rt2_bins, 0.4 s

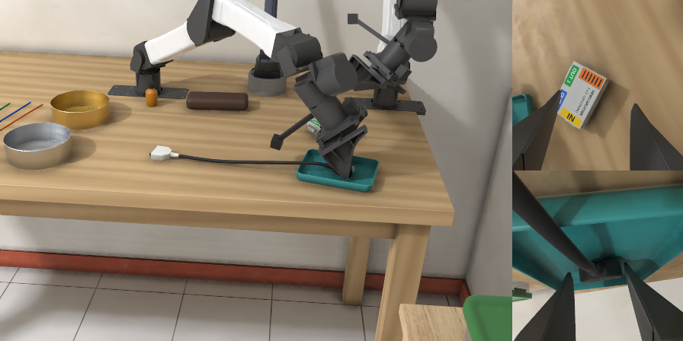R 442 174 20, 7 64 -77, -100 10 -2, 55. L 204 190 106, 5 -55 -83, -74 54 -40, 75. Camera 1566 48 626, -87 -4 -49, -6 100 3

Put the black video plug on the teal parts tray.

0 126 125 144 127 129 128 68 128 128 128 128 128 128 0
